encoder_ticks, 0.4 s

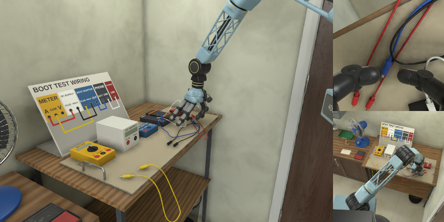R joints 52 55 12 92 -16 30 -79, 595 -515 32, 6 -3 -100, 68 73 2, 23, tips 0 -24 157, 30 121 160, 0 22 160, -30 124 157. Torso joints 596. Base. Camera 449 605 452, 24 -92 -32, -97 -26 0
2645,2679,2180,3091,1863,2395,1148,23,0,-24,157,30,121,160,0,22,160,-30,124,157,596,0,0,2048

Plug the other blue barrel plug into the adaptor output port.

2641,2692,2177,3077,1858,2396,1146,26,0,-26,158,30,126,155,0,23,160,-30,124,157,596,0,0,2048
